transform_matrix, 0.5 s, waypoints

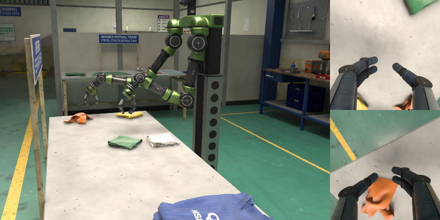R 718 -337 888, 7 -3 -100, -94 34 -7, 30, tips 0 -24 145, 12 23 147, -12 23 147. L 533 138 937, 8 0 -100, 98 17 8, 32, tips 0 25 146, 12 -24 147, -12 -24 147. Base. Camera 949 2133 1441, -31 -92 -23, -95 32 1
right matrix: -0.345 -0.936 0.069 0.718 -0.939 0.343 -0.027 -0.337 0.002 -0.074 -0.997 0.888; gripper: 0.030; thumb: 0.000 -0.024 0.145; index: 0.012 0.023 0.147; middle: -0.012 0.023 0.147
left matrix: -0.174 0.981 0.084 0.533 0.985 0.174 0.001 0.138 -0.013 0.083 -0.996 0.937; gripper: 0.032; thumb: 0.000 0.025 0.146; index: 0.012 -0.024 0.147; middle: -0.012 -0.024 0.147
base: 0.000 0.000 0.000

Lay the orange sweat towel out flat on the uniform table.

right matrix: -0.344 -0.936 0.069 0.718 -0.939 0.343 -0.026 -0.336 0.000 -0.073 -0.997 0.889
left matrix: -0.173 0.981 0.091 0.533 0.985 0.174 -0.003 0.138 -0.019 0.089 -0.996 0.937; thumb: 0.000 0.026 0.146; index: 0.012 -0.024 0.146
base: 0.014 0.080 0.000
